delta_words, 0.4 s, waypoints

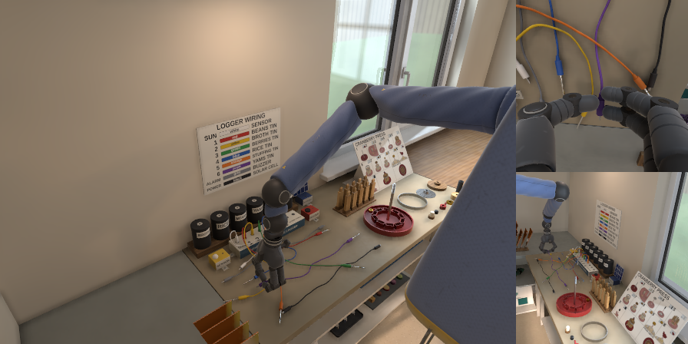R 4 872 833, -13 99 -2, 58 6 -81, 3, tips 0 -16 159, 15 8 160, -15 12 160. Base. Camera 937, -1 46 89, 100 3 0

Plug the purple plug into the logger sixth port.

R right 24 up 39 away 51 tipnear 2 cw 37 tipleft 12 close 3t500507496i500494497m500494497 B500500500
